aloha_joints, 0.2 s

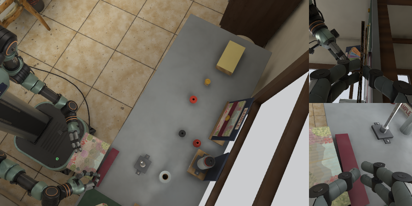R joints 10 -8 87 34 -73 7, 561 -36 849, 37 64 -67, 93 -27 25, 0, tips 0 -9 145, 12 9 146, -12 7 147. L joints -20 -6 74 118 -54 -139, 402 28 795, 73 -69 4, 3 -3 -100, 0, tips 0 9 144, 12 -6 145, -12 -6 145. Torso joints 754. Base. Camera 814 75 2189, -13 25 -96, 87 49 1
[-0.342, -0.113, 1.290, 2.064, -0.943, -2.423, 0.00, 0.000, 0.009, 0.144, 0.012, -0.006, 0.145, -0.012, -0.006, 0.145, 0.178, -0.142, 1.521, 0.589, -1.278, 0.118, 0.00, 0.000, -0.009, 0.145, 0.012, 0.009, 0.146, -0.012, 0.007, 0.147, 0.754, 0.000, 0.000, 0.000]

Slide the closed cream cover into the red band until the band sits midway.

[-0.329, -0.114, 1.273, 2.025, -0.932, -2.394, 0.00, 0.000, -0.015, 0.131, 0.012, 0.015, 0.134, -0.012, 0.012, 0.135, 0.178, -0.141, 1.521, 0.590, -1.279, 0.118, 0.00, 0.000, -0.005, 0.145, 0.012, 0.004, 0.146, -0.012, 0.005, 0.147, 0.754, 0.000, 0.000, 0.000]
